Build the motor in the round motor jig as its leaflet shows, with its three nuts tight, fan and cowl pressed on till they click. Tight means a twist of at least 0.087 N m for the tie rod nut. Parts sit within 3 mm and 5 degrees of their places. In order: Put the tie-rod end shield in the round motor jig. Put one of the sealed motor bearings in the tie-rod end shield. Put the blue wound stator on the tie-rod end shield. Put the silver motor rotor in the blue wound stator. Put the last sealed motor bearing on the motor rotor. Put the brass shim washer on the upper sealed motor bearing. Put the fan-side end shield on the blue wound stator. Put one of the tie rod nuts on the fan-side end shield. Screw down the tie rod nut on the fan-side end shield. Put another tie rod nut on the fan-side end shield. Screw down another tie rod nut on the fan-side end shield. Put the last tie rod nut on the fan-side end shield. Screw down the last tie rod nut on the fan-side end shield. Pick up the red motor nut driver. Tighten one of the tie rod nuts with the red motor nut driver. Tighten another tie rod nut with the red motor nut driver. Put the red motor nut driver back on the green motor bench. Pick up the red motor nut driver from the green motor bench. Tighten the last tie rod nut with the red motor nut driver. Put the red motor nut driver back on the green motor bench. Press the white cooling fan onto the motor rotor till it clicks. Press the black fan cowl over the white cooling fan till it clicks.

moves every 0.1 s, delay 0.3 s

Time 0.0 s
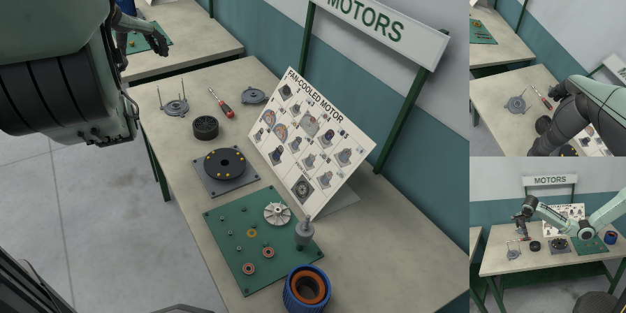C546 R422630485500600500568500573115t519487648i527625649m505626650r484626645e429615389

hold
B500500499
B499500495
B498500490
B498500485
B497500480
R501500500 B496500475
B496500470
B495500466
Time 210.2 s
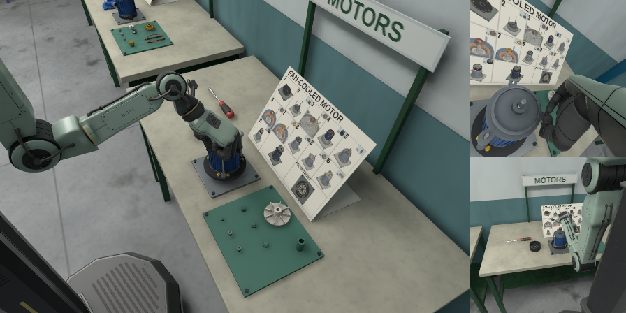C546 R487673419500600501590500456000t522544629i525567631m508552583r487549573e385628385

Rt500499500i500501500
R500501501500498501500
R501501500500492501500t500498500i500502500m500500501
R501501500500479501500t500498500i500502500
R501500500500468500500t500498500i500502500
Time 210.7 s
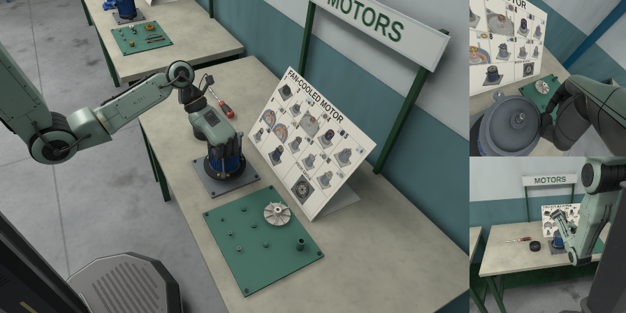C546 R487673420500600500575500434000t522543629i525567631m508552583r487550574e390628389

R501499499500466499500
R501499499501468499500t500500499i499502500m500500502r500499503
R501500500501469500500t500501500m500500504r500499504
R501500500501470500500i500501499m500500505r500499505
R502499500501472499500m500500503
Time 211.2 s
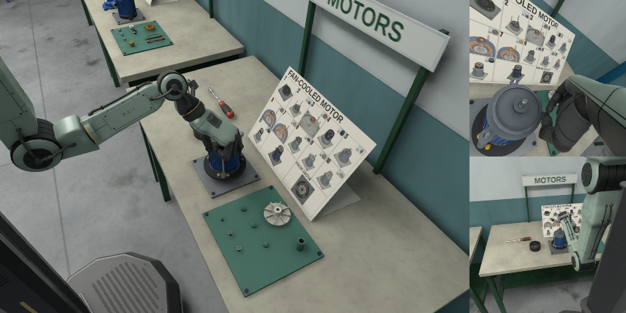C546 R488673420499600500598501481001t522541629i524570631m508552584r487549574e381628383

R501499500501473499500t500501500i500498499m499500502r500500502
R500500500500483499500t500505500i500495500
hold
Rt500504500i501495500
Rt500500499i500499499
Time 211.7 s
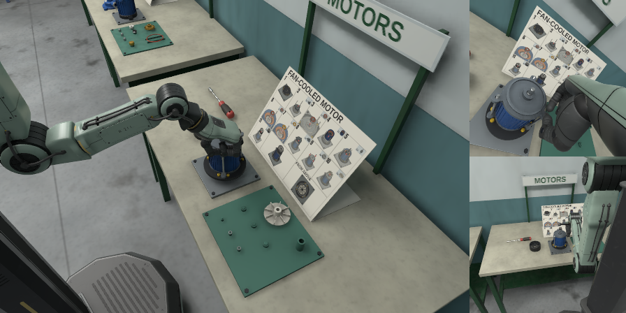C546 R488673420500600500596500529000t522543629i524569631m508552589r487548579e379628382

R500501500501500501500t501503497i501496497r500500499
Rm500500498r500500498
Rt501504498i501495498m500500497r500500497
Rt501505498m501500496r500500497
Rt501506498i501495498m501500496r500500497
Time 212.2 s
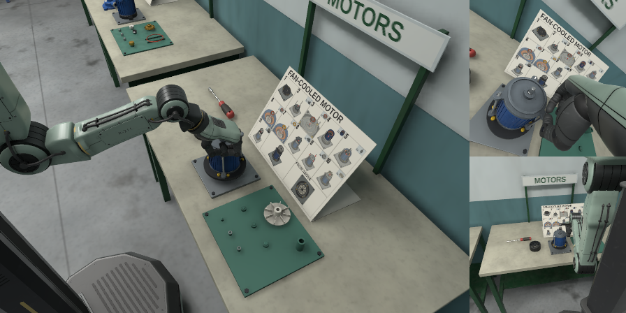C546 R488673420499600501596500530000t522544628i525567630m508552589r487548579e379628382

R500500500499502500500i501494497m500500496r500501497
R500500500499510500500
R499500500500520500500t501507496i501493496m500501497r500501497
R499500500500526500500
R499500500500528500500t501509496i502492496m500501497r500501497
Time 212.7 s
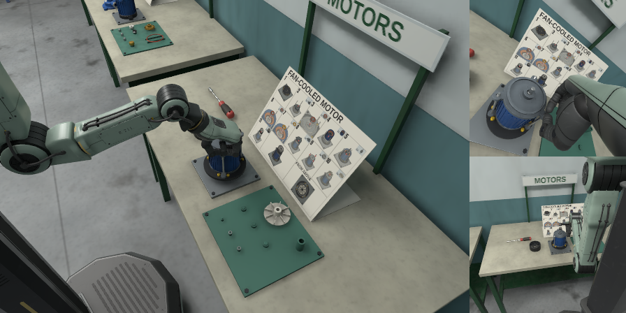C546 R488673419499600500597501523000t522544629i525567631m508552583r487549574e379628382

R499500500500529499500i502491495
R499500501499530500500
R499500501499531500500t501510495i501490494m500500498r500501498
R500501501500534500500
R500500501500533501500t501508496i501492496
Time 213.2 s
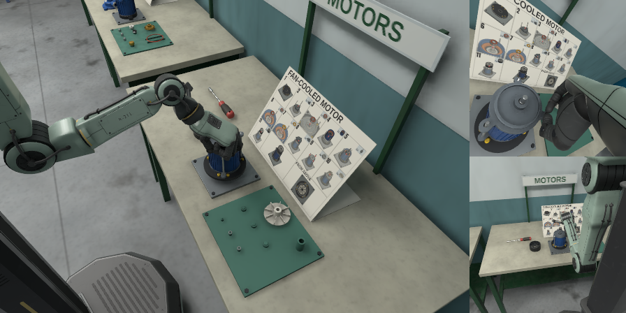C546 R487673419500600500595500470000t523544629i525567631m508553579r487550570e382628384

R500500501500519501500t501502499i501498499m500500501r500499501
Rt500499500i501500500
R501500500500498501500i500501500
R501500500500494501500i500502500
R501501500500481500500t501498500
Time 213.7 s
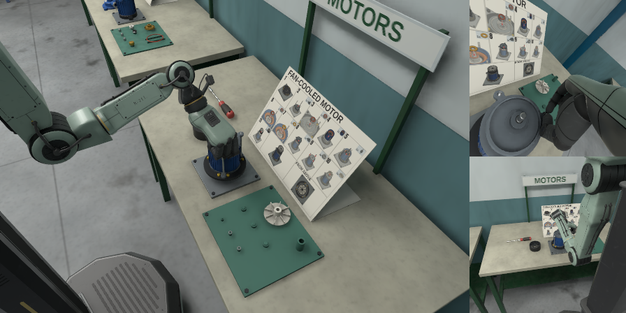C546 R487673420500600500574500433000t522544629i525567631m508553578r487550570e390628389

R501501500500469500500t500497500i500502500
R500500499500466500500i500502500
R501499499500467499500t500499500m500500501r500500501
R501499500501469499500t500501500m500499505r500499505
R501500501501470499500i499501500m500500507r500499506
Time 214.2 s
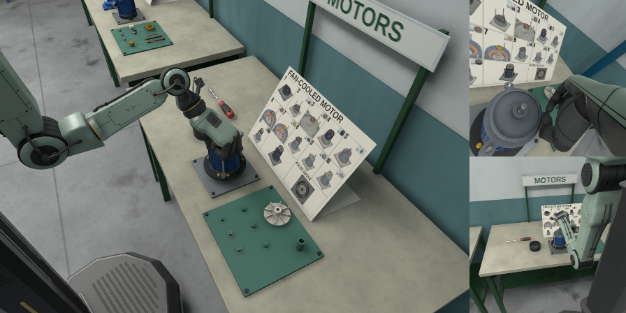C546 R488673420499600500595501467002t522541629i525570631m508553579r487550570e384628385

R501500501501472499500i499500500m500500507r500499506
R501500500501473500500i500499500m500500506r500499506
R501500499500480500500t500504500i501495500
Rt500505500i501494500
R500500500501500500500t500505500i500494500m500500501
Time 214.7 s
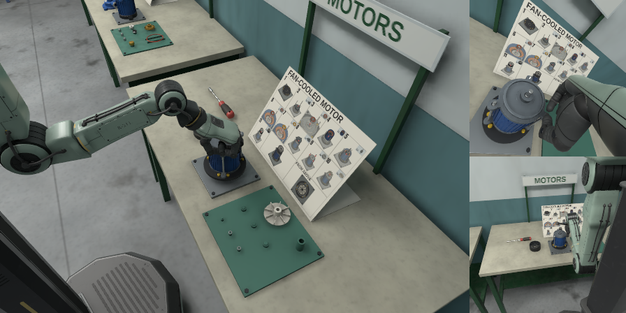C546 R488673420499600500597501522001t522542629i524571631m508553587r487549578e379628382

R500500501501503500500t500501499i500499499
R500501500500510500500t501503497i501496497m500500499r500500498
R499501500500520500500m500500497r500500497
R499500500500526500500t501506498i501495498m500500496r500500496
R498500500500528500500t501506498m500500496r500500497
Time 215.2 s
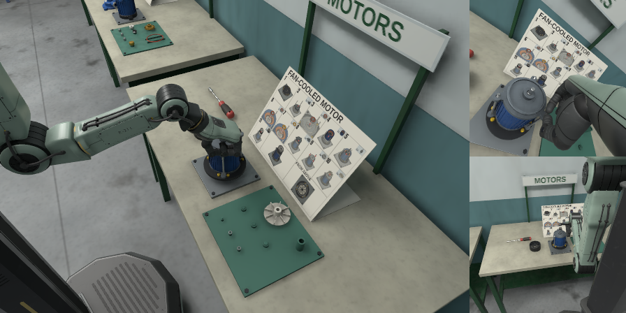C546 R488673420500600500597500523000t522543629i525567631m508553589r487548580e379628382

R499500501499529500500t501507497i501494497m500500496r500501497
R499501501499530500500i501493496m500500497r500501497
R499501501500532500500
R499501501500535501500t501508496i501492496m500500498r500501497
R499500501499533501500t501506497i501494497r500501499
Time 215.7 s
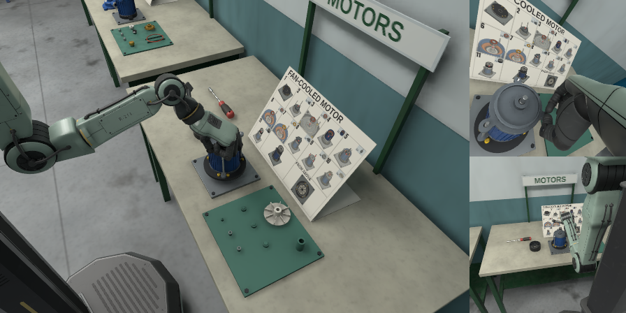C546 R488673419500600500595500470000t522544629i525567631m508553583r487549574e382628384

R500500501499519500500t500502499i500498499m500500501r500500501
R501500501500504500500t500499500i500501500m500500501
R500500501500498501500
R500500500500494501500t500498500i500502500
R501501500500482500500t500498500i500502500
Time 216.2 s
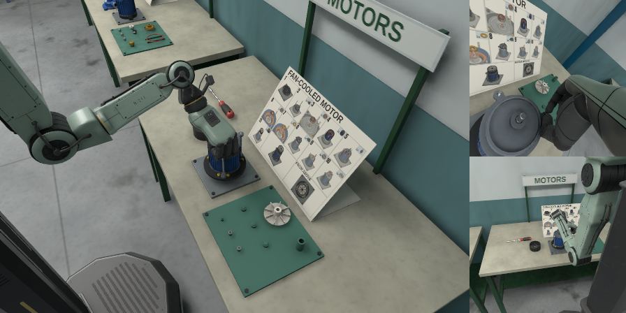C546 R487673420501600500575500434000t522544629i525567631m508553582r487550573e390628389

R501501500500470500500t500498500i500503500m500500501r500500501
R501499499500466500500t500499500m500500504r500499503
R501499499500467499500t500501500m500500505r500499504
R501500500501469499500t500501500m500500505r500499504
R501500500501471500500i499500499r500500503
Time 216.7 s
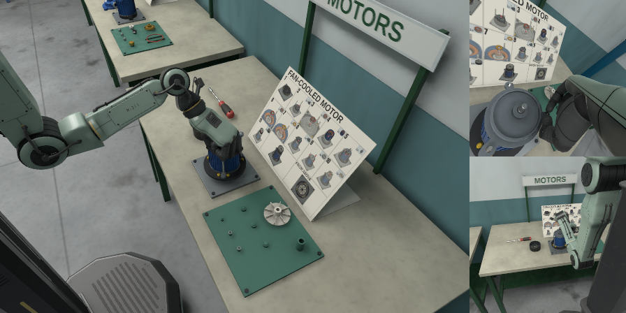C546 R488673420499600499594501467001t522541629i525570631m508553584r487549575e383628385

R501499500501472500500m500500502
R501499500501472499500i500499500
R501500500500480499500t500504500i501495500
R500500500500492500500t500505500
Rt500505500i500495500
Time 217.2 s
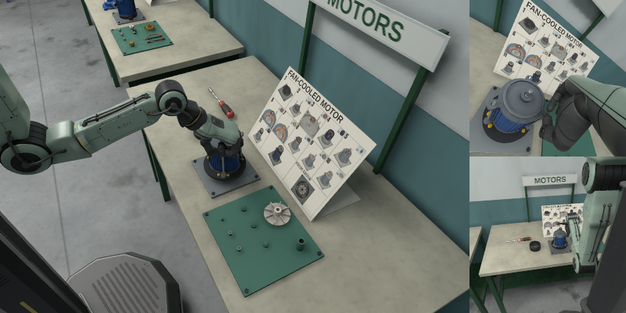C546 R488673420500600500597500523000t522542629i524571631m508552589r487549579e379628382

Rt500500499i500499499
Rt501504497i501495497m500500499r500500499
Rt502509494i502491494m500500496r500500496
Rt502511494i502489494
R500500500500501500500m500500496r500500496
Rt501512494m500500496r500500497
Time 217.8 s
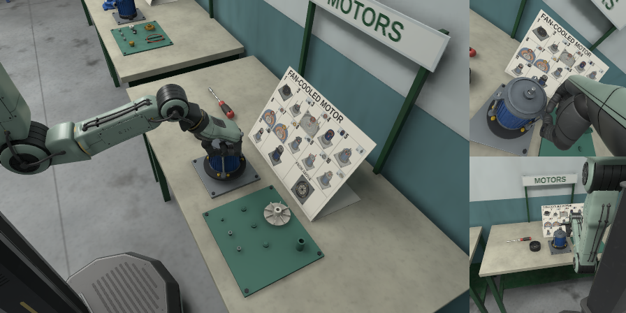C546 R488673420500600500595500530000t522544629i525567631m508552589r487549579e379628382

R500500500500508500500m500500496r500500497
R500500500500519500500m500500496r500500497
R499501500500525500500t502512494m500500496r500501497
R499501500500527500500
R499501500500529500500m500500497r500501497
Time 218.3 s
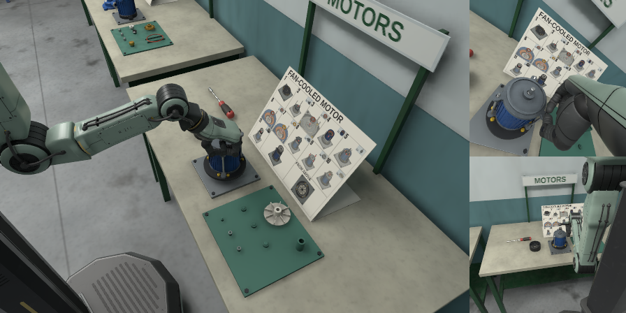C546 R488673420500600500598500520000t522544629i525567631m508553582r487549573e379628382

R499501500500530500500
R499501500500531500500m500501498r500501498
R499501501499534501500
R499501501499535501500t501509495i502491495m500501499
R500500501500522500500t501504498i501496498
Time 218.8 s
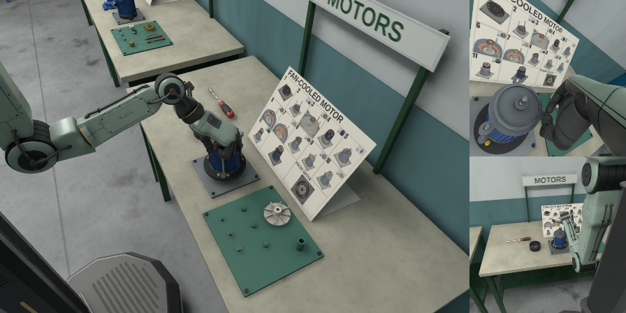C546 R487673419500600501594500467000t522544629i525567631m508553577r487550569e384628385

R500501501500506501500t500499500i500501500m500499501r500499500
R501501500500499501500
R501500500500496501500t500498500
R501500500500484500500i499502500
R501501500500470500500t500498500i499504500m500500502r500500502
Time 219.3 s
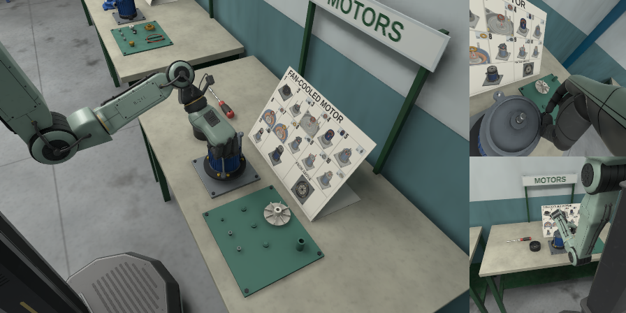C546 R487673420500600500575500434000t522544629i525567631m508553577r487550568e390628390

R500500499500466500500t500499500m500499506r500499506
R500499499500467499500i500502500
R501500500501468499500m500500506r500499505
R502500500501470500500m500501505r500500505
R502499500500472500500m500501505
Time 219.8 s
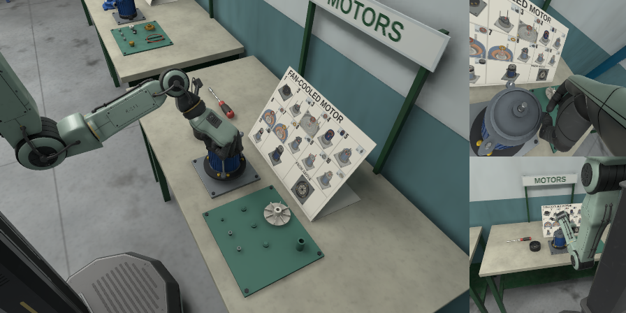C546 R488673420499600500596501471001t522542629i524571631m508552581r487549572e382628384

R501499500500472499500i500499499r500500504
R500500500501478499500t500504499i500496499m499500503
Rt501505500i501494500
Rm500500501
R500500501500502500500t500499500i500495500
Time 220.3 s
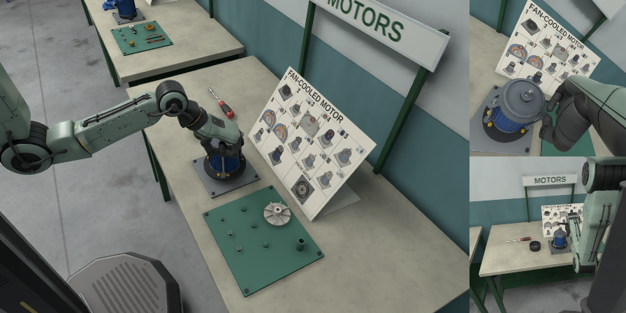C546 R488673420500600499597500525001t522541629i524571631m508553588r487549579e379628382

R500501501500508500500t500501498i500498498
R500501500500518500500t501506496i501494496m500500498r500500498
R499501500500525500500t502511494i502492494m500499496r500500496
R499500500500528500500t502512494i502490494
R499500500500529500500m500500496r500500496
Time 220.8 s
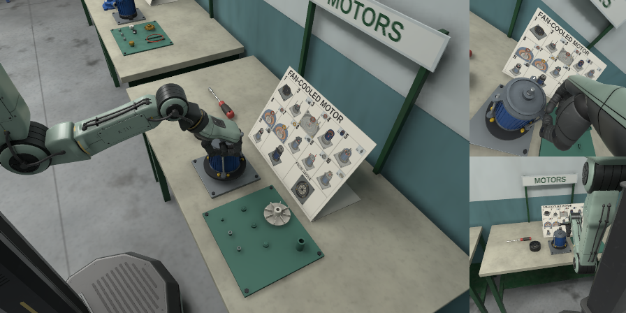C546 R488673420500600500598500520000t522543629i525566631m508552589r487549579e379628382

R499500501500530500500m500500496r500500497
R499500501500531500500m500500496r500500497
R499500501500534501500m500500496r500501497
R499500501499534501500t501509495i502491495r500500498
R500500502499522500500t500504498i500497498m500500501r500500501
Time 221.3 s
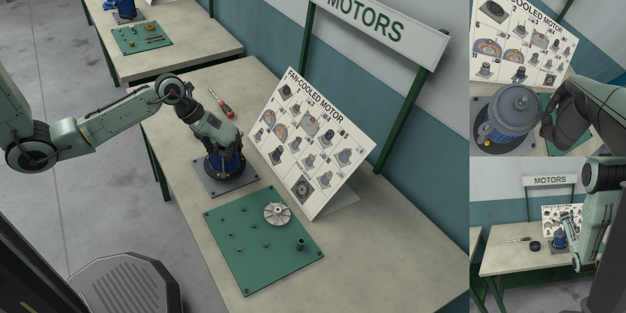C546 R488673419500600501594500466000t522544629i525567631m508552583r487549574e384628385

Rt500499500i500501500
R501500501500499501500
R501500500500495501500t501498500i500501500m500500501
R501500500500484501500t500497500i499503500m500500502r500500501
R501500500500471500500t500499500m500500503r500500504
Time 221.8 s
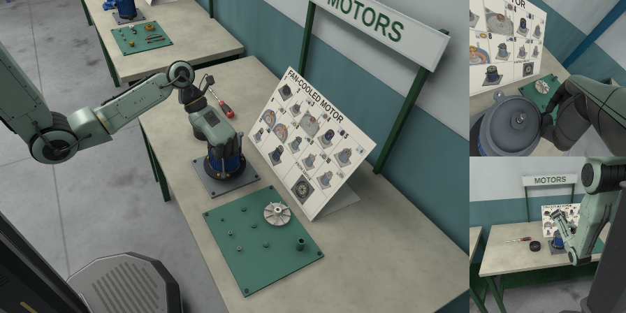C546 R487673420501600500574500433000t522544629i525567631m508552582r487549573e390628390

R500500499500466500500i500502500m500500505r500500505
R500499499501467499500m500501504
R501499499501468499500m500500503r500500503
R501500500500470499500m500501502
R501500501501472500500
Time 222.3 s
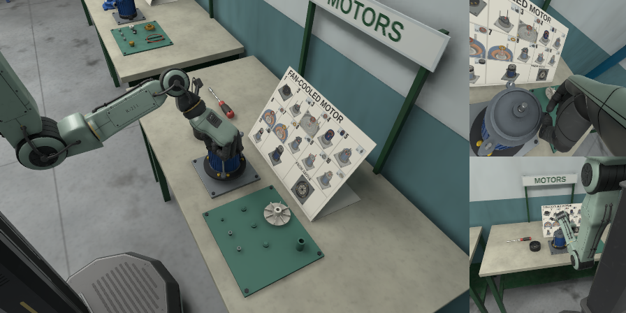C546 R488673420499600499596501471000t522542629i524571631m508552586r487549577e382628384

R501500500501472500500m500500501
R501500499501478499500t500503500i500497500
Rt500505500i500495500
R500500500500498500500i501495500
Rt500499500i501495500
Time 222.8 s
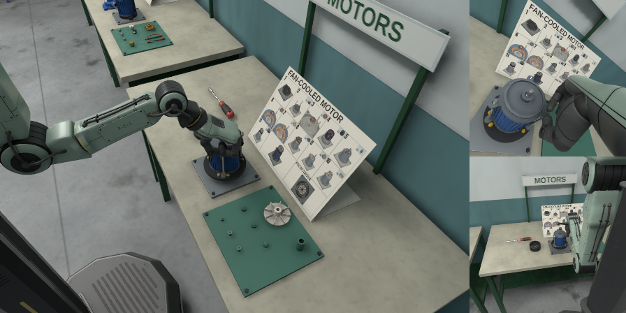C546 R488673420500600500597500525001t522542629i524571631m508552589r487549580e379628382

Rt501503498i501497498
Rt501507495i501493495m500500497r500500497
Rt502512493i502490493m500500496r500500496
Rt502512494i502490494
R500500500500501500500m500500496r500500497
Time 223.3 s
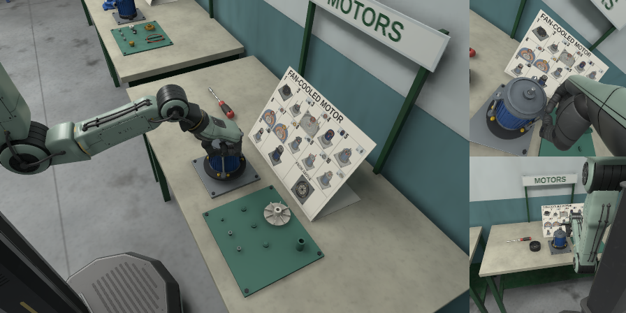C546 R488673420500600500596500530000t522543629i525566631m508552589r487549579e379628382

R500500501500506500500t501512494m500500496r500500497
R499500501500517500500i501489494m500500496r500500497
R499500501500524500500m500500496r500500497
R499500501500527500500m500500496r500501497
R499500500500529500500
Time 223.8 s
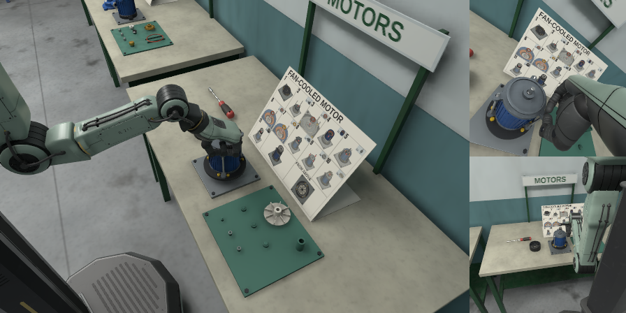C546 R488673419500600500597500522000t523544629i525567631m508552582r487549574e379628382

R499500500500530500500m500501497r500501497
R499500501499531500500
R499500501499533500500
R499500501500535501500t502510495i502490494m500501499r500501499
R500500501500525501500t501505498i501495498
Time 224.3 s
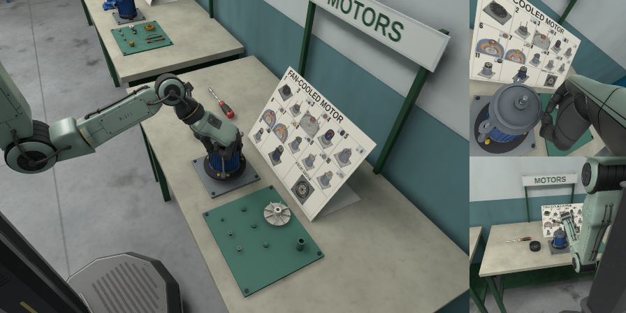C546 R488673419500600500595500469000t522544629i524567631m508553577r487550569e383628385

R500500501t500499500i500501500m500500501r500500501
R500500501500500500500m500499501r500499501
R501500501500497500500
R501500500500487500500t500498500i500501500
R501500500500473500500t500497500i499503500m500500502r500500502
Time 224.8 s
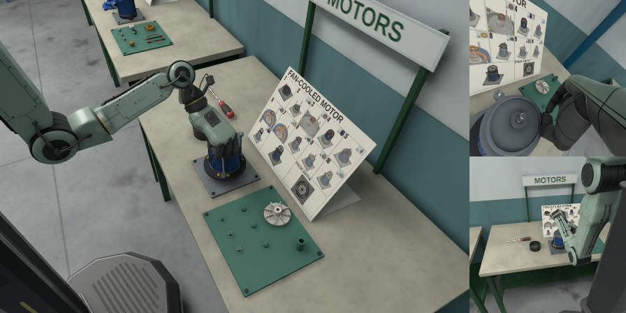C546 R487673420500600500575500434000t522544629i525567631m508554576r487551569e390628389

R500500499500466500500t500499500m500499507r500499506
R500499499500467500500m500500507r500499507
R501499499501469500500i500501499m499500507r500499507
R502500500501470499500m500500503
R501501500501471499500m500500503r500500503
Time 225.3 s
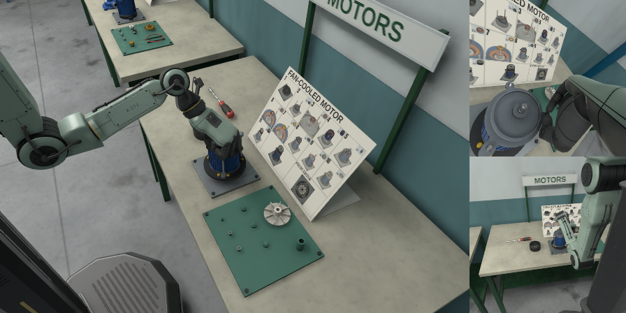C546 R487673420499600500595501469001t522541629i524570631m508552581r487549573e382628384

R501500500501472499500m500500503
R501499500500476499500t500503500i500498500m500500504
R500499500500488500500t500505500i500495500r500500501
R500500500t500505500
R500501500501502500500t500499500i500495500
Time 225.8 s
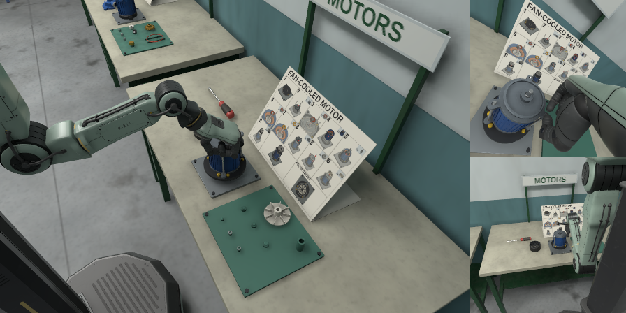C546 R488673420500600500597500523001t522542629i524571630m508552588r487549579e379628382

R500500500500506500500t500500499i500499500
R500501500500515500500t501505497i501496497m500500498r500500498
R499501500500524500500t502509495i502492495m500499496r500500496
R499500500500528500500t502512494i502490494
R499500500500529500500m500500496r500500496
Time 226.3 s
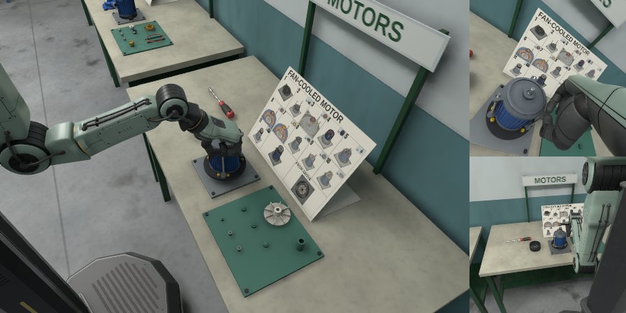C546 R488673420500600500597500522000t522543629i524567631m508552590r487549580e379628382

R499500501499530500500t501512494m500500496r500500497
R499500501499531500500m500500496r500500497
R499500501500533500500m500500496r500500497
R500500501500535500500t501510495i502490495r500500497
R500500501500525501500t500505498i501495498m500500499r500500499
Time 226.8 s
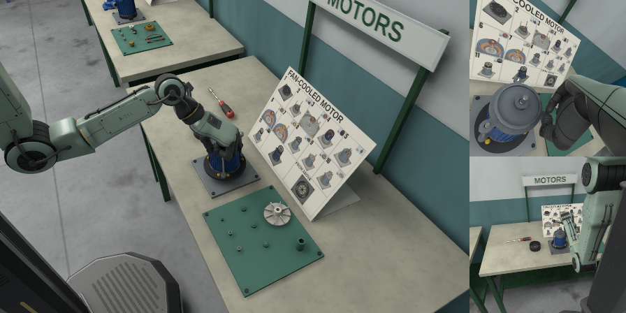C546 R487673419500600500595500469000t522544629i525567631m508552583r487549574e383628385

Rt500500499i500501500m500500502r500500502
R501500501499500501500t500499500
R501500501499497500500m500500502
R501500500500487500500t501498500i500502500
R500500499501473500500t500498500i499503500m500500501
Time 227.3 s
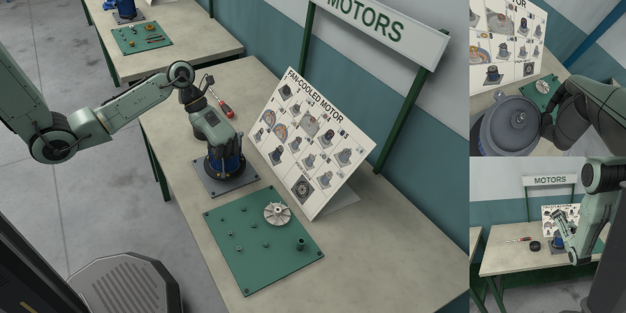C546 R487673420500600500575500434000t522544629i525567631m508552581r487549573e390628390

R500500499501466500500m500500503r500500502
R500499499500467500500i500501500m500500504r500500504
R501499499500469499500r500500504
R502500500501470499500m500500503r500500504
R501501500501471500500
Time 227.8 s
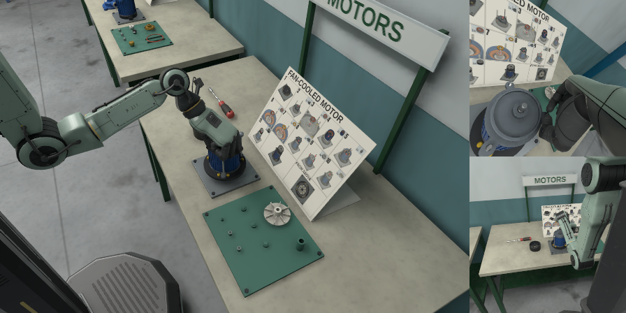C546 R487673420499600500595501469000t522542629i524571631m508552584r487549575e382628384

R501500500501472499500t500501500m499501503
R501499500501476499500t500503500i500497500r500500501
R500499500500487500500t500505500i500494500
R500500500500497500500t500505500
Rt500499500i501494500
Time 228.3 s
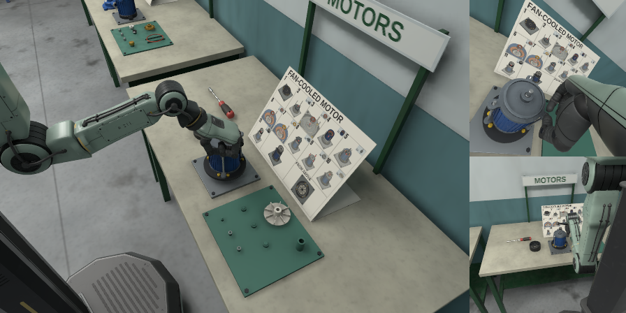C546 R488673420500600500597500523000t522542629i524571631m508552589r487549579e379628382

Rt501503498i501497498m500500499r500500499
Rt501507495i501493495m500500497r500500497
Rt502512493i502490492m500500496r500500496
Ri502490493m500500496
Rt501513494i502489493m500500496r500500497
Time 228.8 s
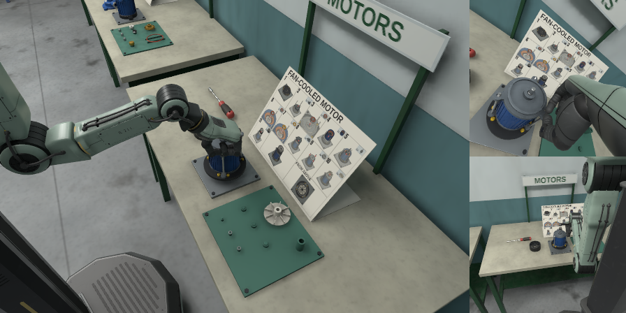C546 R488673420500600500596500529000t522543629i525566632m508552589r487549579e379628382

R500500500500504500500t501512494m500500496r500500497
R500500500500515500500m500500496r500500497
R499500500500524500500m500500496r500500497
R499500500500527500500m500500496r500501497
R499500500500528500500
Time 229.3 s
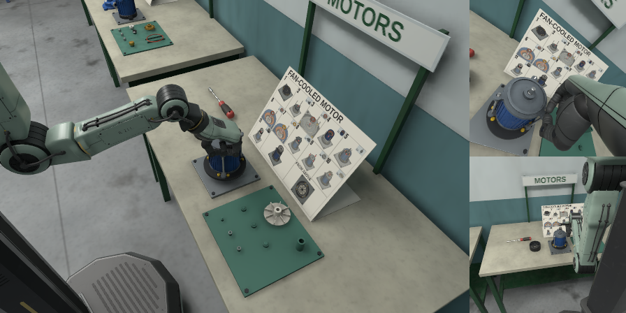C546 R488673420500600500597500524000t522544629i524567631m508552582r487549574e379628382

R499500500500529500500m500501497r500501497
R499500501499530500500
R499500501499533500500
R499500501500535501500m500501499r499501498
R499500501500528501500t501506497i501494497r500501499
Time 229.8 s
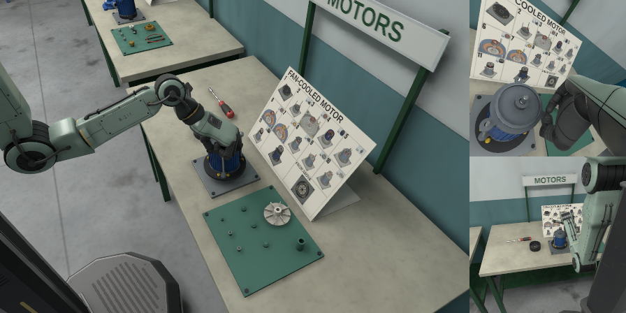C546 R488673420500600501596500471000t522544629i524567631m508553577r487550570e383628384

R500500501t501500500i500499500m500500501r500500501
R500500501500501500500t500499500i500501500m500499501
R500500501500498500500
R501500500500489501500t500498500i500502500
R501500500500475501500t500498500
